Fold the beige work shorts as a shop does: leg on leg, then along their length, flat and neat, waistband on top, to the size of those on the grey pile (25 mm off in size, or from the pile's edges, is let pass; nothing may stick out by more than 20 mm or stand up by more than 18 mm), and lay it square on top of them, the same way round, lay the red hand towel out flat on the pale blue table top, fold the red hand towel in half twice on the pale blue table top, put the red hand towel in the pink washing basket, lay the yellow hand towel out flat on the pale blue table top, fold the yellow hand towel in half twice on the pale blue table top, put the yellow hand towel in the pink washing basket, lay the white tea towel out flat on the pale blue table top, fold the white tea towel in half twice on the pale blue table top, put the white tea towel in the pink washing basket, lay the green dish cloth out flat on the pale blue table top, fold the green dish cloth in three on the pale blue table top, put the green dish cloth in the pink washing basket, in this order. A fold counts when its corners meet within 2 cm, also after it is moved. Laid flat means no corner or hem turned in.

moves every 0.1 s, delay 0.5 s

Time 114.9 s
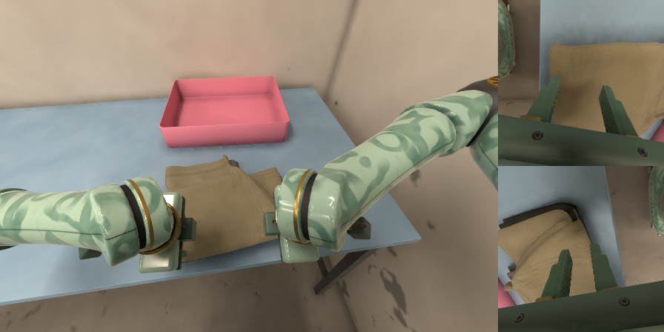C548 R515600295498595531507531405024e580541310 L466603291497595530493470595049e397567278 E492548

L500503501
L500503500500500500504
R500499499 L500503499
L501502500
hold
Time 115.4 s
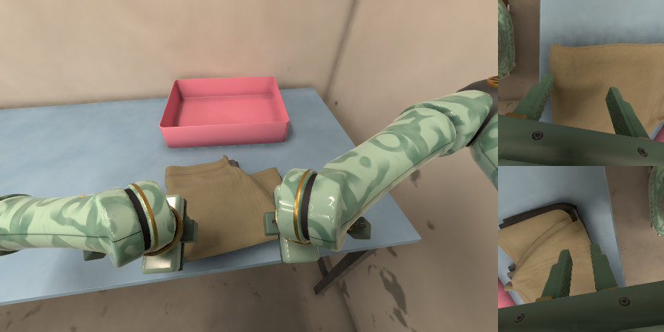C548 R515600295498595531507531405024e580541310 L466605291497595530493470595076e397569277 E492548

hold
hold
B496500500
B484500500
L500499498 B468500500
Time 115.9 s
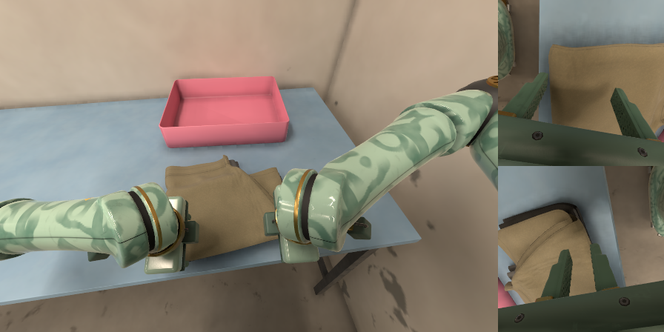C548 R515600295498595531507531405024e580541310 L467607292497595530493470595080e397571276 E492548

R501498496 B455500500
B448501500
B449501500
B457500500
B471500500
B487500500
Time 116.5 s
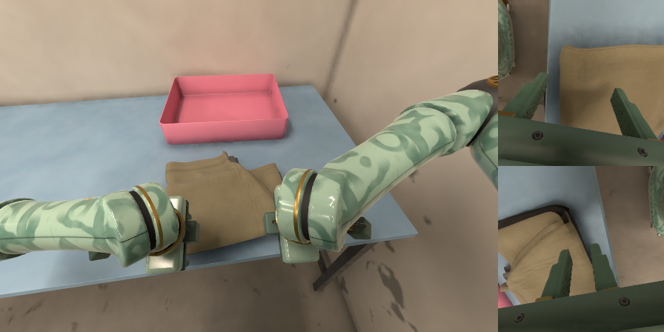C548 R515600294498595531507531405024e581541307 L467607291497596529493470595080e398570273 E492548

hold
hold
hold
hold
hold
